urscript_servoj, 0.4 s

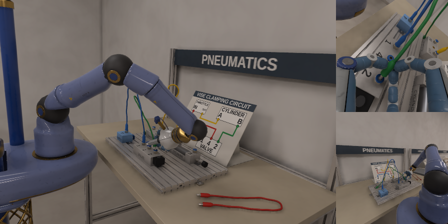R joints 62 55 29 85 18 92 -50, 415 -144 98, -15 88 -45, 99 16 0, 10, tips 0 -16 131, 9 7 130, -8 7 129. Torso joints 527. Base. Camera -83 -972 461, 55 81 -23, 83 -55 6
servoj([1.0767, 0.9573, 0.5049, 1.4871, 0.3128, 1.6109, -0.8731])
rq_move(238)
set_thumb([0.000, -0.016, 0.131])
set_index([0.009, 0.007, 0.130])
set_middle([-0.008, 0.007, 0.129])
set_torso([0.527])
set_base([0.000, 0.000, 0.0000])

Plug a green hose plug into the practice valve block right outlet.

servoj([1.0817, 0.9809, 0.4940, 1.4348, 0.2990, 1.6463, -0.8770])
rq_move(255)
set_thumb([0.000, -0.008, 0.126])
set_index([0.002, -0.001, 0.123])
set_middle([-0.004, 0.000, 0.125])
set_base([0.000, 0.000, 0.0006])
